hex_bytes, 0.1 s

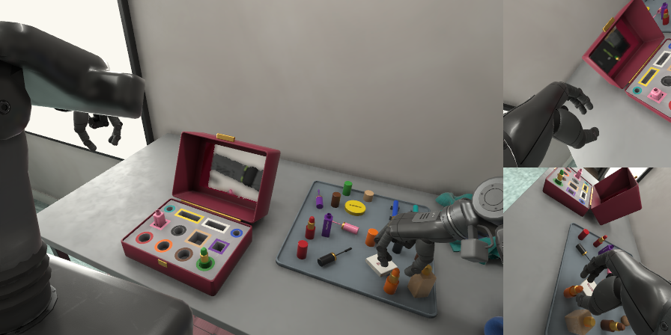R 285 476 404, 0 100 0, -75 0 66, 27, tips 15 26 124, 24 68 126, 6 68 125, -10 40 66, -21 39 60. L -353 335 646, 0 100 0, -72 0 -69, 32, tips 15 -23 125, 24 -71 125, 6 -70 125, -10 -40 66, -22 -39 60. Base. Camera 559, 0 53 85, 100 0 0

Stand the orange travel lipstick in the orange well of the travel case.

7FE7FD863800800800B79800800800800800800800800800800800800800800800800800800800800800AAA800800800800800800800800800800800800800800800800800800
